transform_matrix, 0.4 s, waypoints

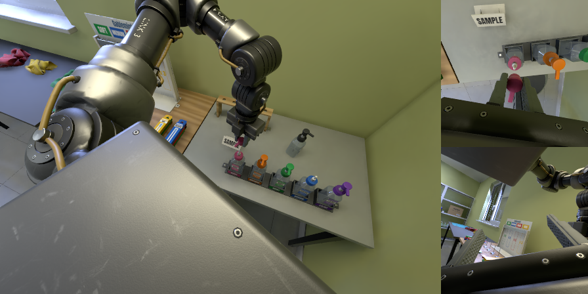R 154 173 263, 14 85 50, 78 -41 47, 110. L 404 227 232, 0 0 -100, 1 -100 0, 25. Base. Head 43 56. Camera 102 48 708, 41 38 -83, 68 -73 0
right matrix: -0.606 0.782 0.143 0.154 -0.327 -0.409 0.852 0.173 0.725 0.470 0.504 0.263; gripper: 0.110
left matrix: 1.000 0.012 -0.002 0.404 0.012 -1.000 0.004 0.227 -0.002 -0.005 -1.000 0.232; gripper: 0.025
base: 0.000 0.000 0.000
head: 0.749 0.984

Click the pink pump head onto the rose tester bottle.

right matrix: -0.606 0.782 0.143 0.154 -0.327 -0.409 0.852 0.173 0.725 0.469 0.504 0.263
left matrix: 1.000 0.012 -0.001 0.403 0.012 -1.000 0.004 0.228 -0.001 -0.004 -1.000 0.219; gripper: 0.015
head: 0.748 0.984
